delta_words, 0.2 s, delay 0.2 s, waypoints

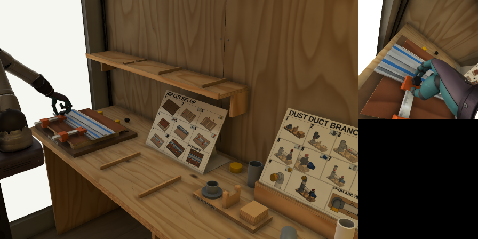R -667 710 1895, 0 100 0, 82 1 57, 38, tips 15 20 124, 24 73 125, 6 73 125, -10 40 65, -21 39 59. Base. Camera 811, 0 37 93, 100 1 0

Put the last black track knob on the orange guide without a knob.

R right 9 up 34 near 2 tipaway 0 open 13t500493500i500507500m500507500r500500501l500500500 B500500500
